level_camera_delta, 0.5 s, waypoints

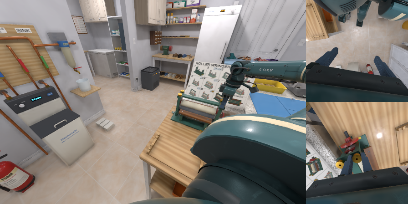R 400 343 472, 0 100 1, -66 1 -75, 26. L -241 96 15, 0 100 0, -78 0 -62, 110. Base. Head -39 34. Camera 544, 0 57 82, 100 0 0

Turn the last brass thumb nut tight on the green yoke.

R499500500500546501492 L500500500 B500500500
